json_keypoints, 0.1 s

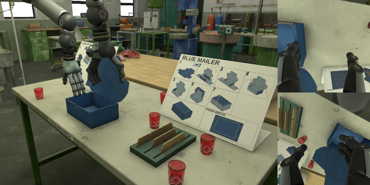R 453 -156 987, 6 -10 -99, -47 87 -11, 90, tips 0 -58 146, 23 50 147, 0 50 147, -23 50 147. L 461 169 880, 5 14 -99, 0 99 14, 126, tips 0 75 145, 23 -74 147, 0 -73 147, -23 -75 147. Base. Camera -22 -822 1220, 65 68 -33, 72 -69 -1
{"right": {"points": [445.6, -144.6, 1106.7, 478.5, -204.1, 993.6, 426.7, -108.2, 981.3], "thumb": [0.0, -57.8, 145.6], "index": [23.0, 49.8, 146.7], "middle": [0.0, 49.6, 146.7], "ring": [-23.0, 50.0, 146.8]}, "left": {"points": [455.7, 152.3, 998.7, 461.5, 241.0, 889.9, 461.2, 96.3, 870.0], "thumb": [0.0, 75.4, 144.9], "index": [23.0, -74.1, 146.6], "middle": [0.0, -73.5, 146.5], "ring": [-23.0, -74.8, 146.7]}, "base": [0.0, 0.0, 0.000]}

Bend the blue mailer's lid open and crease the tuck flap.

{"right": {"points": [449.5, -135.6, 1135.8, 485.0, -176.4, 1019.3, 424.4, -107.7, 1012.9], "thumb": [0.0, -49.7, 144.6], "index": [23.0, 37.7, 146.7], "middle": [0.0, 37.5, 146.7], "ring": [-23.0, 38.5, 146.8]}, "left": {"points": [454.1, 147.0, 985.4, 459.8, 242.5, 882.5, 461.1, 99.3, 853.4], "index": [23.0, -72.2, 147.9], "middle": [0.0, -74.3, 146.1], "ring": [-23.0, -75.4, 145.9]}, "base": [0.0, 0.1, 0.000]}
